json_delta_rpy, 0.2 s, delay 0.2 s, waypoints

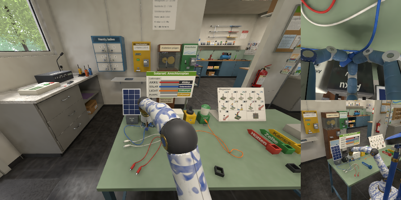R 615 155 826, 33 -11 -94, 51 86 8, 9, tips 0 -15 132, 9 7 131, -7 8 131. Base. Camera 32 150 1328, 90 -1 -45, -1 -100 0

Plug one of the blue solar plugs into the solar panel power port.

{"arm": {"position": {"x": 1.4, "y": 107.7, "z": -6.6}, "rotation": {"roll": -5.9, "pitch": -2.4, "yaw": 24.1}, "grip": 0.00, "thumb": {"thumb_x": 0.0, "thumb_y": 6.6, "thumb_z": -3.1}, "index": {"index_x": -4.7, "index_y": -5.1, "index_z": -4.0}, "middle": {"middle_x": 4.6, "middle_y": -7.0, "middle_z": -5.0}}, "base": {"forward": -0.2, "left": 0.0, "turn_left": 0.0}}
